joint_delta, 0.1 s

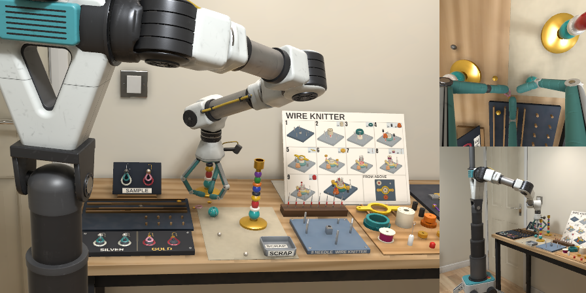R joints 70 46 -106 100 66 -63 -106, 543 -241 25, 5 -1 -100, -98 21 -5, 18, tips 0 -16 168, 13 8 168, -13 7 168. Torso joints 522. Base. Camera -911 -409 720, 94 9 -33, 12 -99 7

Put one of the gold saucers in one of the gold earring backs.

R481442515381527524494499i500500500m500500500 B500500500
